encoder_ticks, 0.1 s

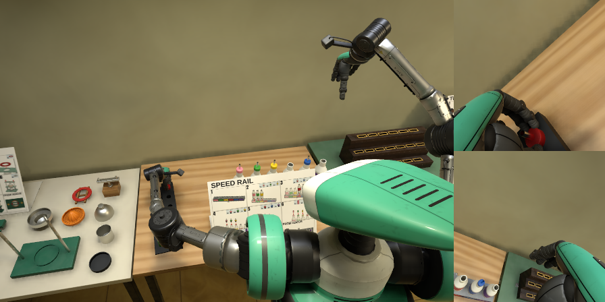R joints 137 17 -78 63 -94 106 -129, 497 -57 606, 0 0 -100, 100 -9 0, 96, tips 15 -12 123, 21 106 124, 4 106 125, -13 107 122, -28 104 102. L joints 56 62 -54 49 87 -42 -18, 576 578 47, 1 0 -100, -100 -8 -1, 20, tips 15 -29 124, 24 -63 125, 6 -64 125, -10 -40 63, -21 -39 57. Torso joints 281. Base. Camera -322 283 1049, 75 1 -66, 1 -100 0
3603,2236,1156,2769,982,3254,575,96,15,-12,123,21,106,124,4,106,125,-13,107,122,-28,104,102,2682,2749,1429,2610,3044,1567,1847,20,15,-29,124,24,-63,125,6,-64,125,-10,-40,63,-21,-39,57,281,0,0,2048

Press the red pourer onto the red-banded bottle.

3603,2236,1156,2769,982,3254,575,96,15,-12,123,21,106,124,4,106,125,-13,107,122,-28,104,102,2683,2749,1429,2611,3043,1565,1848,5,18,-55,115,21,-51,121,6,-52,120,-10,-40,60,-20,-39,55,281,0,0,2048
